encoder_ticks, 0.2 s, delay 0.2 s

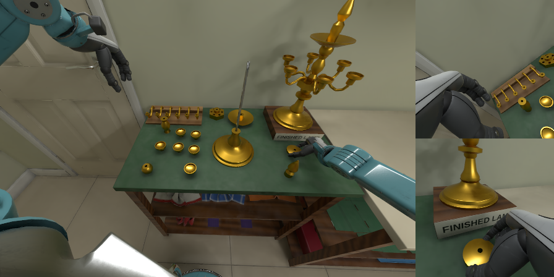R joints 77 33 -84 82 33 -42 102, 674 -116 15, 21 54 -82, 94 -35 0, 32, tips 16 15 124, 14 79 125, 6 44 68. L joints 74 85 -30 120 74 -97 56, 447 438 286, 4 -6 -100, -89 -45 0, 50, tips 15 -14 124, 24 -79 125, 7 -79 125. Torso joints 234. Base. Camera 171 34 489, 63 30 -72, 43 -90 0
2919,2428,1094,2979,2426,1573,3206,32,16,15,124,14,79,125,6,44,68,2891,3019,1702,3413,2892,949,2682,50,15,-14,124,24,-79,125,7,-79,125,234,0,0,2048

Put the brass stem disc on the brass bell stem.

2960,2444,1076,3015,2458,1550,3207,17,19,50,114,19,43,114,6,44,64,2892,3021,1703,3413,2894,949,2682,50,15,-14,124,23,-79,125,6,-80,125,234,0,0,2048
